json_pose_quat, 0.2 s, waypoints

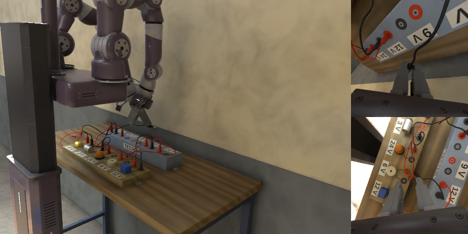R 219 -100 1026, -20 34 -92, 86 51 0, 27. L 381 -12 964, 22 -51 -83, 76 62 -18, 12. Base. Camera -512 -1049 1348, 70 67 -25, 70 -71 5
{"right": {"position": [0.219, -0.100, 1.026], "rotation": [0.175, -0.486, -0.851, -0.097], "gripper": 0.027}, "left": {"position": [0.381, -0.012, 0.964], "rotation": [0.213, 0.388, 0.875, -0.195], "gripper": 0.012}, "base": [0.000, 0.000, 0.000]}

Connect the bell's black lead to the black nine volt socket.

{"right": {"position": [0.220, -0.100, 1.026], "rotation": [0.174, -0.486, -0.851, -0.097]}, "left": {"position": [0.382, -0.008, 0.987], "rotation": [0.169, 0.320, 0.908, -0.213], "gripper": 0.000}}
